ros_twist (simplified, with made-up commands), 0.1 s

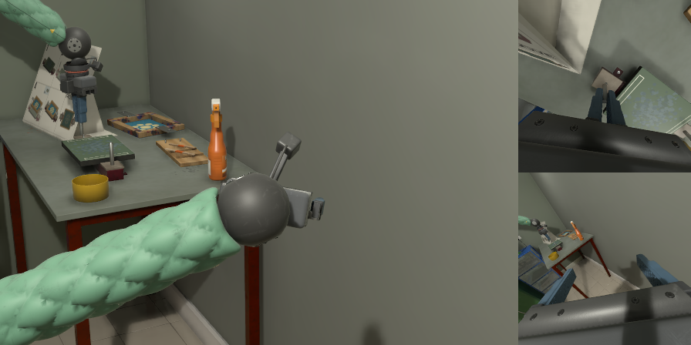R 817 -335 243, 34 90 -27, 91 -39 -13, 110. L 506 818 92, 0 -1 -100, 58 -81 1, 9. Base. Camera 584 -1394 639, 18 93 -31, 98 -19 -1

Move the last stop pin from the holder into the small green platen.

right_twist: {linear: {x: 0.000, y: 0.000, z: 0.000}, angular: {x: 0.00, y: 0.00, z: 0.00}}
right_gripper: {position: 0.110}
left_twist: {linear: {x: 0.010, y: 0.010, z: 0.000}, angular: {x: 0.00, y: 0.00, z: 0.00}}
left_gripper: {position: 0.000}
cmd_vel: {linear: {x: 0.000, y: 0.000}, angular: {z: 0.00}}
